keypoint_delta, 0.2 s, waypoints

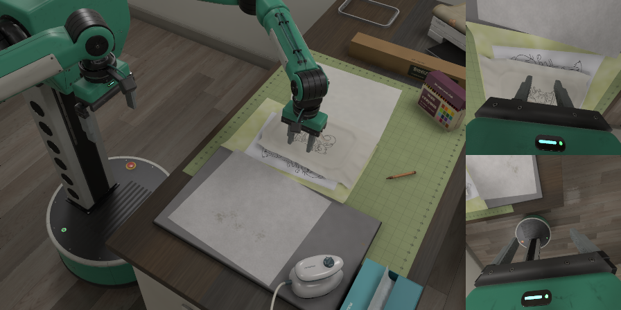R -254 680 709, 0 100 0, -54 0 -84, 110. L 187 939 882, 0 100 0, -84 0 54, 47. Camera 1015, 0 75 67, 100 0 0

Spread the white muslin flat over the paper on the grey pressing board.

R500499502499500499499500499 L499499502
